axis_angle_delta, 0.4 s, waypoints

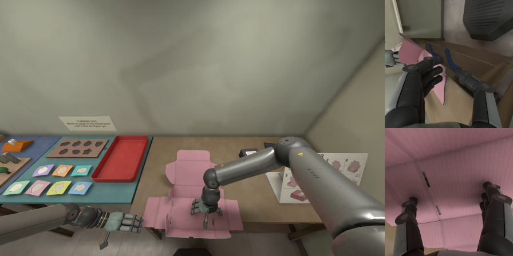R 357 -74 17, 2 0 -100, 16 99 1, 126, tips 0 -76 145, 23 74 146, 0 74 146, -23 74 147. L 292 279 8, -3 -79 -61, 2 61 -79, 23, tips 0 21 145, 23 -20 147, 0 -20 147, -23 -20 147. Base. Head 0 41. Camera 136 2 803, 75 0 -66, 0 -100 0

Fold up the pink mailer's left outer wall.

right position: -0.2 -0.1 -1.0; rotation: -0.99 -0.13 -0.09 0.6; gripper: 11.7; thumb: 0.0 1.1 0.4; index: 0.0 -1.3 0.5; middle: 0.0 -0.2 0.1; ring: 0.0 -0.1 0.1
left position: 0.1 -0.3 0.0; rotation: 0.97 0.22 0.06 0.2; gripper: 2.3; thumb: 0.0 0.1 0.0; index: 0.0 0.0 0.0; middle: 0.0 0.0 0.0; ring: 0.0 0.0 0.0
base: 0.0 0.0 0.0
head: 0.0 0.1
